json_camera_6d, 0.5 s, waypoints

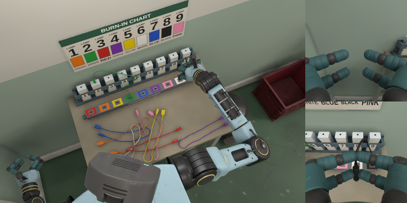R 154 -162 1282, -31 -40 87, 92 -37 16, 0, tips 19 -6 108, 19 6 108, -19 11 108, -19 -11 108. L -540 227 1165, -36 -81 47, 93 -34 14, 22, tips 19 19 109, 19 -19 109, -19 -19 109, -19 19 109. Base. Camera 2125, -1 -41 -91
{"right": {"position": [0.154, -0.162, 1.282], "rotation": [-0.256, -0.841, -0.476, 0.916, -0.368, 0.158], "gripper": 0.000, "thumb": [0.019, -0.006, 0.108], "index": [0.019, 0.006, 0.108], "middle": [-0.019, 0.011, 0.108], "ring": [-0.019, -0.011, 0.108]}, "left": {"position": [-0.540, 0.227, 1.165], "rotation": [-0.043, -0.486, -0.873, 0.930, -0.339, 0.142], "gripper": 0.022, "thumb": [0.019, 0.019, 0.109], "index": [0.019, -0.019, 0.109], "middle": [-0.019, -0.019, 0.109], "ring": [-0.019, 0.019, 0.109]}, "base": [0.000, 0.000, 0.000]}

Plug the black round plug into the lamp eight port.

{"right": {"position": [0.108, -0.277, 1.323], "rotation": [-0.046, -0.483, -0.875, 0.930, -0.340, 0.139], "gripper": 0.000, "thumb": [0.019, -0.001, 0.105], "index": [0.019, -0.001, 0.103], "middle": [-0.019, 0.004, 0.103], "ring": [-0.019, -0.004, 0.104]}, "left": {"position": [-0.540, 0.227, 1.165], "rotation": [-0.044, -0.486, -0.873, 0.930, -0.339, 0.142], "gripper": 0.022, "thumb": [0.019, 0.019, 0.109], "index": [0.019, -0.019, 0.109], "middle": [-0.019, -0.019, 0.109], "ring": [-0.019, 0.019, 0.109]}, "base": [0.000, 0.000, 0.000]}
